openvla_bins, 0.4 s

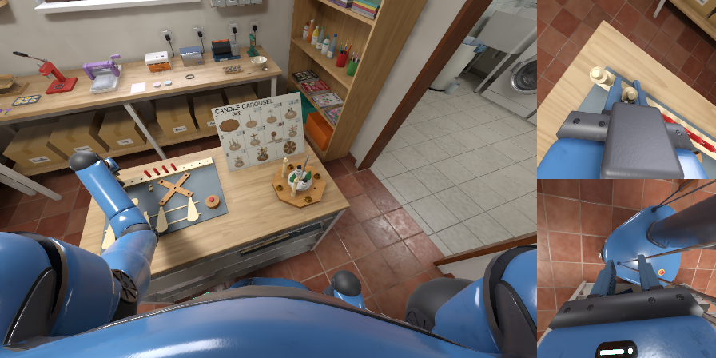R 217 484 639, -2 82 57, -80 33 -50, 40. L -679 -20 779, -41 15 90, 70 -58 41, 19. Base. Camera 1498, 0 -58 -82

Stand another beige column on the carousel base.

128 128 128 128 128 128 108 129 120 116 128 129 129 0 128 128 128
